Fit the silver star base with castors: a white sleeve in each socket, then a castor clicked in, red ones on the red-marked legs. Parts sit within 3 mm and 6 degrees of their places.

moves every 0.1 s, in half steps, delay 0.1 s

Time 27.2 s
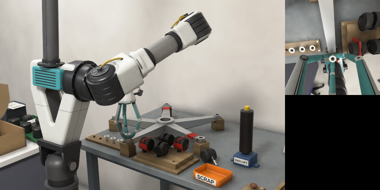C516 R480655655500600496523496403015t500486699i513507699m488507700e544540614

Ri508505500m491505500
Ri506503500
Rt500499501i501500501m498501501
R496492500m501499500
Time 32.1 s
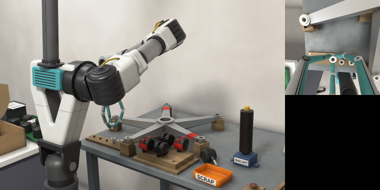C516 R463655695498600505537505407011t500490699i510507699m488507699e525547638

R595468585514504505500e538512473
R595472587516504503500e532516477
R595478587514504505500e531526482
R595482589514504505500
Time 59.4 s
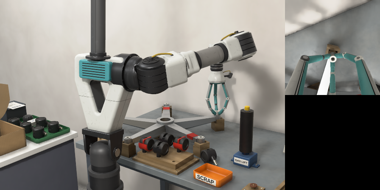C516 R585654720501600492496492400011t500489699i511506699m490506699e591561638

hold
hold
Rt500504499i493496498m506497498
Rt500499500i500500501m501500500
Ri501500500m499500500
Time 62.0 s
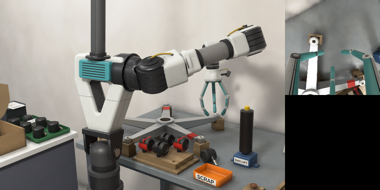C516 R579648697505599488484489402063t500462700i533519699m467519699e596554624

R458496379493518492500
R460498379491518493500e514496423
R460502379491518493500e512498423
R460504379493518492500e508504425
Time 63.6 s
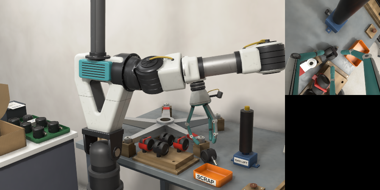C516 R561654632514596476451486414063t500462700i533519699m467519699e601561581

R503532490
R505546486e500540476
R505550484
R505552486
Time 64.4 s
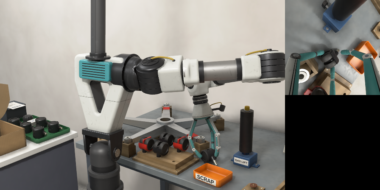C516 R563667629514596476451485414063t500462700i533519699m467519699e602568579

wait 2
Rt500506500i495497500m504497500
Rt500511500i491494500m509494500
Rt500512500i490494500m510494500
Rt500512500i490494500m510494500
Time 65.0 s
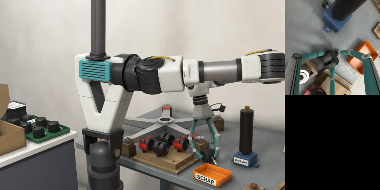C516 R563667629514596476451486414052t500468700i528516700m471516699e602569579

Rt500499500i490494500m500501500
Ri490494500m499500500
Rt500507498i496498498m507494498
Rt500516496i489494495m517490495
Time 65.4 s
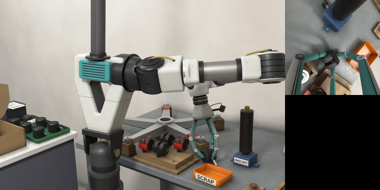C516 R563667629514596476451486414039t500472700i518510700m475515700e602569579

Rt500520495i484491493m522487493
Ri483490493m521486492
R496488500t500516496m520484493
R496472500
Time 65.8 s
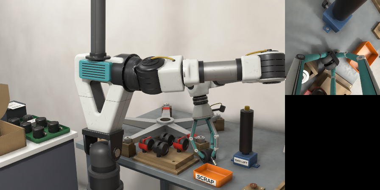C516 R563667629514596476451486414033t500477699i516509698m478516699e602569579

R506450504i484491494
R521430512
R537420533500502498500t500517495i483491493m521483492
R547418563t500519494i480489492m524482491
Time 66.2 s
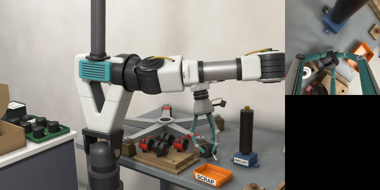C516 R564661629514596476451486414033t500476699i515509698m477516699e601567576

R547424591506506498500t500522493i478488491m527480489
R543436609518514499500i477487490m529480488
R537448617532522497500t500522493
R533460620542530499500
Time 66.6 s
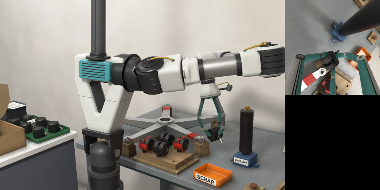C516 R572648643514597479448489415032t500477699i515509698m477516699e601563581

R530468622548534498500e498490500
R528474624550536500500
R526478626550536504500
R522484627551536508500
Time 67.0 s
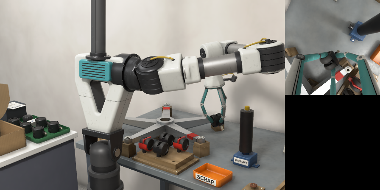C516 R578643666513599501433509427032t500477699i515509698m478516699e601560583

R522490629549538510500
R520494629549536512500
R518496629549536514500e504514522
R516500629549534516500i477488491m528478488e504516522
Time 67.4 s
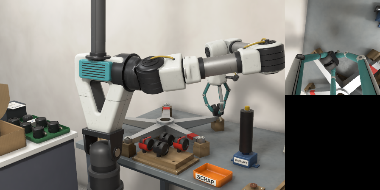C516 R582640690510596527418523448032t500477699i515509698m478516699e602562586

R514502623543528515500e503516538
R511504613531520512500e502510552
R507504588
R502500552
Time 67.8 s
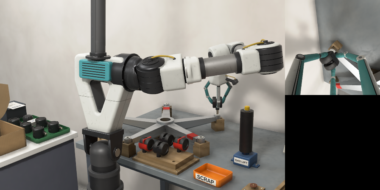C516 R585641712508588547408525469032t500477699i514509698m477516699e602563593

hold
hold
R498496498502500500500
hold
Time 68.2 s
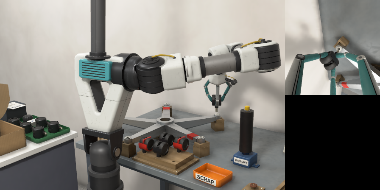C516 R586641719508586550407525472032t500477699i514509698m477516699e602563598

R498498498
R500504500502500500500
R502512502i477489491
R502514502
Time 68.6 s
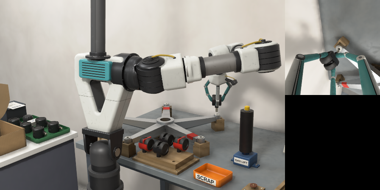C516 R586641719508586551407525472032t500477699i514509698m477516699e602564598

R500512500
R498508500
R496506498
R496506498
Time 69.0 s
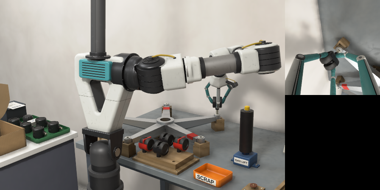C516 R587644719508586551407525472032t500477699i514510698m477516699e602565598

R496506498
R498504500
hold
hold
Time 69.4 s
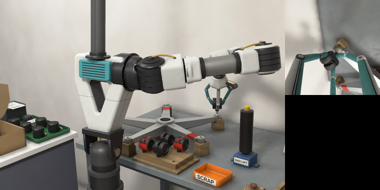C516 R586645719508586551407525472032t500477699i514510698m477516699e602565598

hold
R496510498
R496522498
R496530500i478490492m529479488
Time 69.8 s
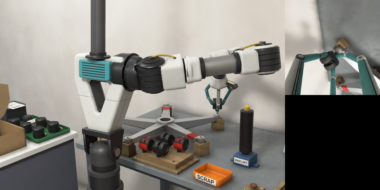C516 R587646720508586551407525472032t500477699i514510698m477516699e602566598

R498528502
R498524504
R498530504
Ri480491494
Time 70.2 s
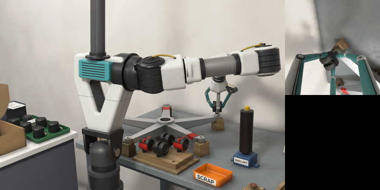C516 R586650720508585551407526472032t500477699i514509697m477515699e603567599

R498524506t500523493i480487492m529482489
hold
hold
hold
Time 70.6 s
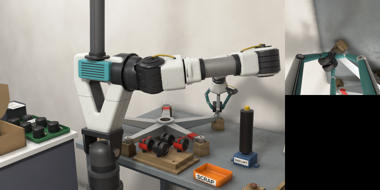C516 R586651719508586551407525472029t500477699i511508695m477516699e603568599

R498502504
R498490500
R496488500
hold
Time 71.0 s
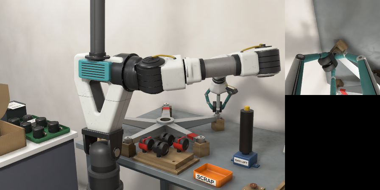C516 R586651719508586551407525472029t500477699i511508695m478516699e603568599

hold
hold
Ri481487491m527479489
hold
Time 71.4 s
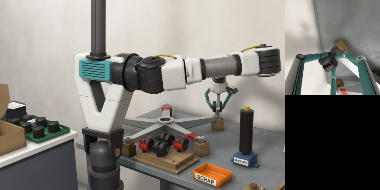C516 R587650719508586550407525472029t500478699i511508696m478517699e603568599

R496494502t500518494i484489492m523482491
Rt500508498i493495497m510492497
Rt500499500i501500500m500501500
Rt500499500i501501500m499501500
Rt500498500i502501500m499501500
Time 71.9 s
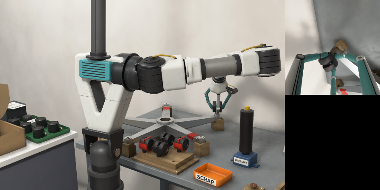C516 R587650719508586551407525472031t500477699i511508696m477518699e603568599

Rt500498500i501501500m498500500
Rt500496500i504502500m496501500
Rt500489500i516508502m491503500
Rt500488500i519510502m490502500
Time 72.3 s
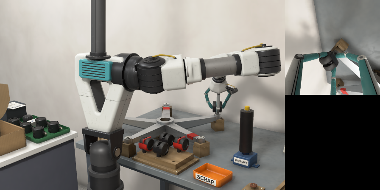C516 R586650719508586551407525472038t500473699i515510697m475519700e603567599

Rt500492500i514507502m494500500
Rm499499500
Rm501499500
hold
R495486492
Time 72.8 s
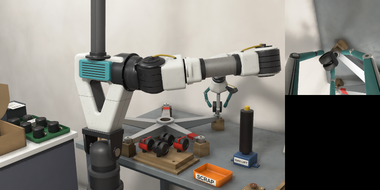C516 R586650719508586551407525472063t500462699i533519699m467520700e603567599

R495472482
R492454475e499486468
R491444467e499484460
R473446464498514502500e498478472
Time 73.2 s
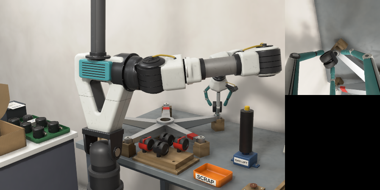C516 R586646717508586551407525472063t500462699i533519699m467520700e603566596

R453454462494532502500e496472500
R423472464492552503500e495462539
R403490469492564503500e494460575
R396508476496566500500e488466601
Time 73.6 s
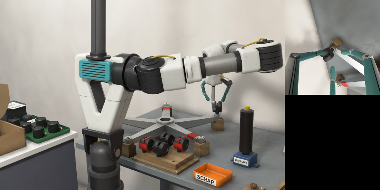C516 R580639710514587548404524486063t500462699i533519699m467520700e602561595

R404516483498562498500e481470616
R431516489500544498500
hold
hold
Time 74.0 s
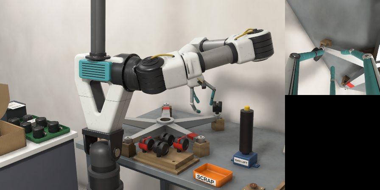C516 R565641707530587538405524520063t500462699i533519699m467520700e599556613

R498498496
hold
hold
B498500500
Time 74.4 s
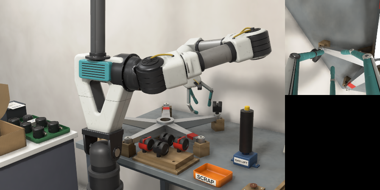C516 R564642706531587537406524523063t500462699i533519699m467520700e599555615

B492501500
B481503500
B469504500
B458505501
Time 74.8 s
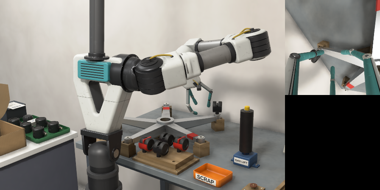C516 R562642703531588537406523523063t500462699i533519699m467520700e596555612

B450506501
B443507500
B437508500
B434508501
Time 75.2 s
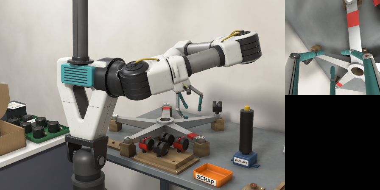C516 R548642687531588537406524523063t500462699i533519699m467520700e583555597

B434508501
B435507501
B439507500
B444507500
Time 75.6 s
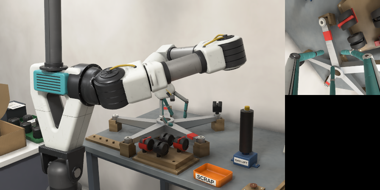C516 R530642666531587537406524523063t500462699i533519699m467520700e565555575

B452506500
B461505501
B472503501
B483502500
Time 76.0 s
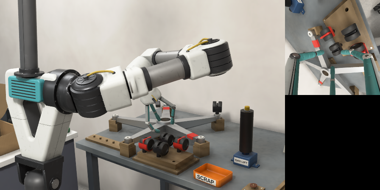C516 R516641649531587538406524523063t500462699i533519699m467520700e552555558

hold
hold
hold
hold
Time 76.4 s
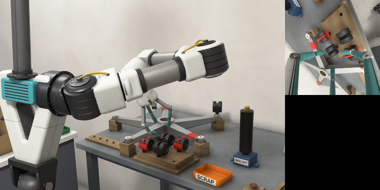C516 R514642646531587537405524523063t500462699i533519699m467520700e549555555

hold
hold
hold
hold
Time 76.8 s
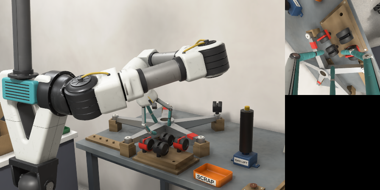C516 R514642646531587537405524523063t500462699i533519699m467520700e549555555

R498510498
R498522496
R498532496
R498530496
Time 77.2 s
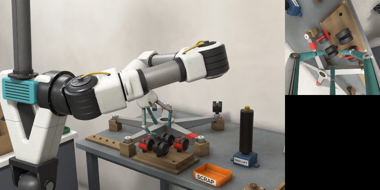C516 R514644646531587537405524523063t500462699i533519699m467520700e549556555

R498520498
hold
hold
hold
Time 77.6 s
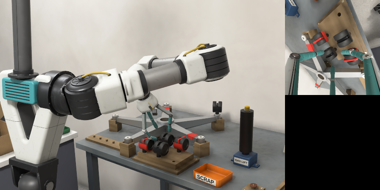C516 R514648645531587537405524523063t500462699i533519699m467520700e549558556

R502514506500502498500
R509530513
R514544519e499522516
R516548521e499522514
R516546521
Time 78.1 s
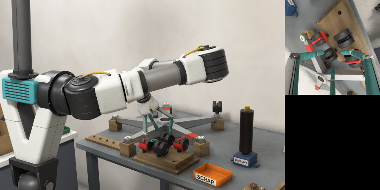C516 R516652647532587537406524523063t500462699i533519699m467520700e549560558

R514542519
R509530511
hold
hold
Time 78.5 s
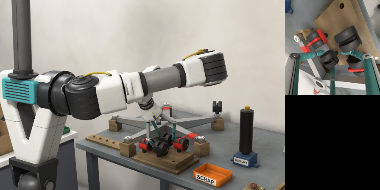C516 R519660650532587537406524523063t500462699i533519699m467520700e549564561

R498498500
hold
hold
hold
Rt500502500i498499500m502498500
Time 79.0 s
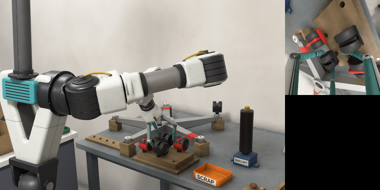C516 R519660651532587537406524523063t500462699i533519699m467520700e549564561

Rt500508500i493496500m507495500
Rt500511500i490494500m510494500
Rt500511500i490494500m511494500
Rt500511500i490494500m511494500
Rt500499500i490494500m500500499
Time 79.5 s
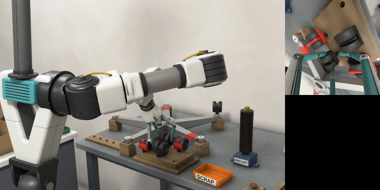C516 R519660651532587537406524523042t500472699i523514699m476514700e549564561

Rt500501500i495497500m502498499
Rt500509497i493496497m513491495
Rt500518495i487492494m522486493
Rt500518495i485491494m522486493
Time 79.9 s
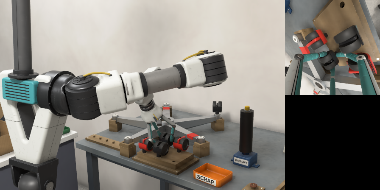C516 R519660651532587537406524523036t500473700i517510700m477514700e549564561

R498494500m520484493
R496482498t500516496i485492494
R498466498m519483493
R496448498
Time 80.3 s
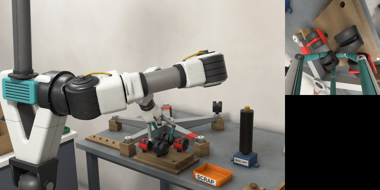C516 R519660651532587537406524523034t500475699i516509699m479515699e549564561

R496438502e501472484
R487432519t500518495i483490493m522481491e492464505
R477432542t500520494i480489492m525479490
R457440570t500523493i478488491m527477488
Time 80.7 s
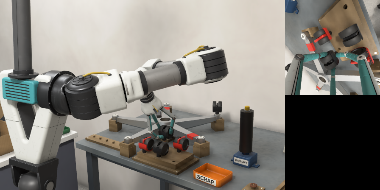C516 R519651651532587537406524523033t500475699i516509698m478514699e549560559

R439450593
R428462606500498498500e452486608
R418472611e443488613
R418480609e436492609
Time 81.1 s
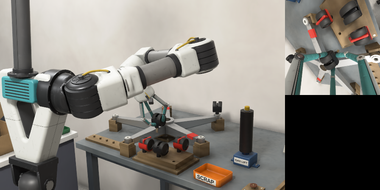C516 R510642666532587537406524523033t500475699i515509698m478514699e543555574

R416482611e430498606
R414488609502498500500e426508602
R414494609m526476488e421510596
R414498609
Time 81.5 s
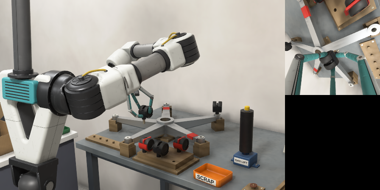C516 R496639685532587537406525522033t500475699i515509698m478514699e530554593

R414498609
R414498609
R414500609504498500500
R414502607
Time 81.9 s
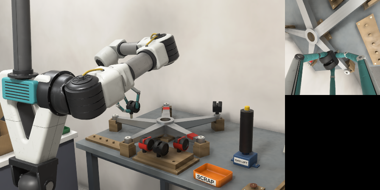C516 R482639704532587537406525522033t500475699i515509698m478513699e514557610

R416504605504498498500
R421504596
R432506582502498498500
R456502552t499522493i481488491m526476488
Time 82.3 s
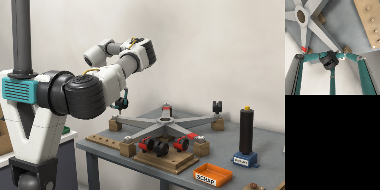C516 R468640722532587537406525521033t500475699i515509698m478513699e494562622

hold
R494496506
hold
Rt499523493i482488492
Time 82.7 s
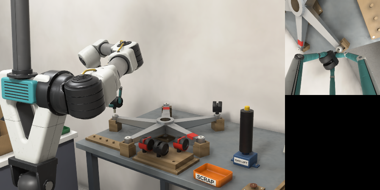C516 R462641729532587538406526521033t500474699i514509698m477513699e485565625

R498498498502500500500
hold
hold
R500496498t499523493i483488493
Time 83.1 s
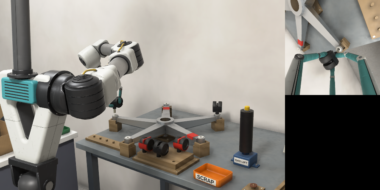C516 R462641729532587539406525521033t500474699i514509698m477513699e486565625

R500500498
R500508498504500498500
R500514498
R498514500504500498500
